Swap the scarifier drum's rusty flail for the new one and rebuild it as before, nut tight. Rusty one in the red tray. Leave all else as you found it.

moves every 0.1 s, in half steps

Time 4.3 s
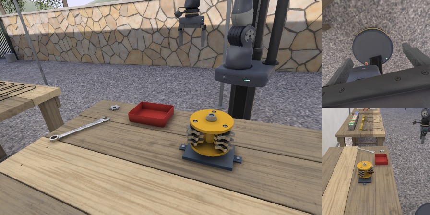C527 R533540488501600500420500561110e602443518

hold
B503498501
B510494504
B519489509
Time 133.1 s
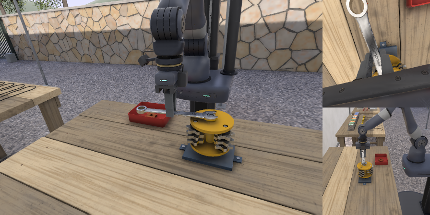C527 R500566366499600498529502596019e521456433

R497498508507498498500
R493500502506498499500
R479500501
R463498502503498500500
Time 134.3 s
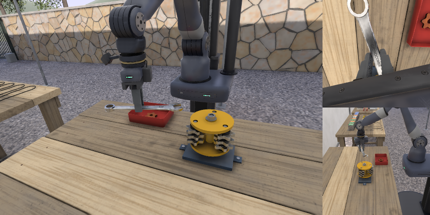C527 R474564373500600501506499600019e511458434

R391540552500468500500
R387544554500466500500
R387544554500466500500
R385544553499466502500
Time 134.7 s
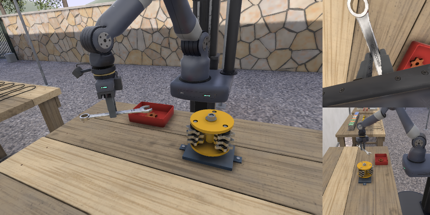C527 R450574384501600500481500598019e497464434

R387544554500466503500
R386546556502464501500
R387546554500464500500
R390546554500466500500
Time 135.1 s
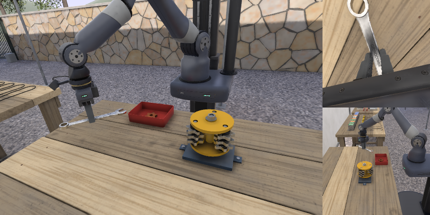C527 R425584396501600500455500590019e481474436

R399544548502468501500
R415546541500472503500
R444548527499478502500
R475542513500486500500
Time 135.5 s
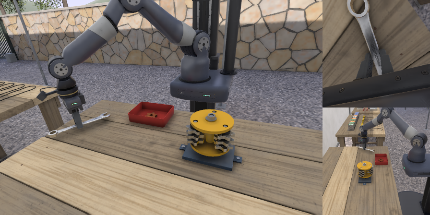C527 R409595403500600500439500580019e469486438

R492530504
R500516500
hold
R503500500500500500515
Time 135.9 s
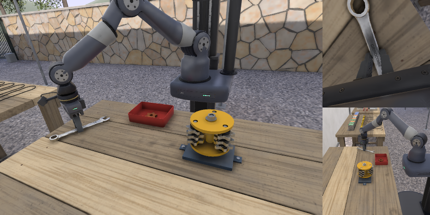C527 R409599403500600501438500579020e467489438

hold
hold
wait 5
R504500501
hold
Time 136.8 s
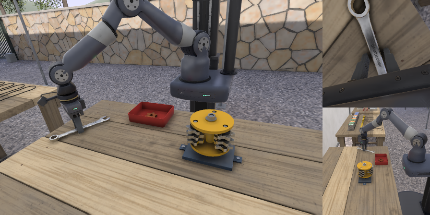C527 R409599403500600501438500579034e467489438

hold
hold
R503482500
R503462502500498500540
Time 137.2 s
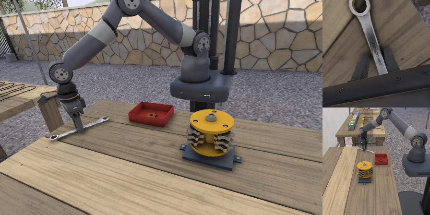C527 R409596403500600501438500579035e467489438

R504436508499498502540
R508420519500500500540
R515408529
R518402539
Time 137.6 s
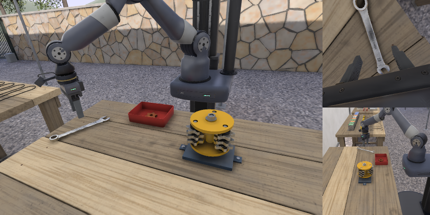C527 R411579407500600501438500578072e473478442

R519408540
R517426534500500500500
R512448524
R508468516
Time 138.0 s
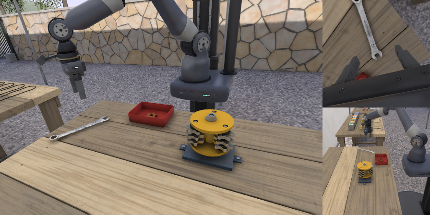C527 R414565414500600500438500578080e480468449

R504484508
hold
hold
hold
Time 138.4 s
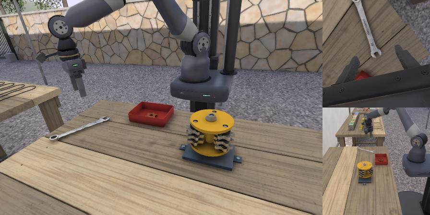C527 R414564414500600501438500578080e481467450

hold
hold
hold
hold
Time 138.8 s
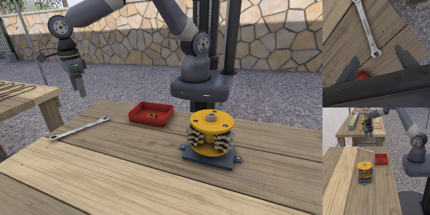C527 R414564414500600501438500578080e481467449

done
